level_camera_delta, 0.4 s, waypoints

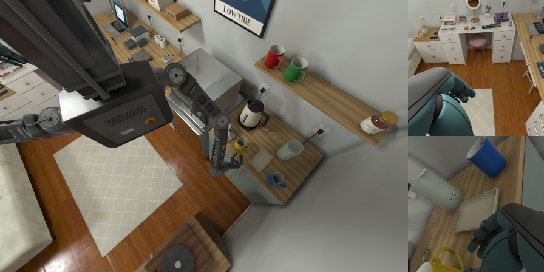R 219 1050 302, 43 23 88, 80 35 -48, 23, tips 15 28 125, 24 65 125, 6 66 125, -10 40 66. L -785 434 557, 37 90 25, 86 -22 -46, 96, tips 15 12 123, 21 -106 124, 4 -106 125, -13 -107 122. Base. Camera 2000, -3 92 40, 100 3 0

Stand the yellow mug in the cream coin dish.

R568513536500499500499t500500500i500500500m500500500r500500500 L500500500 B500500500
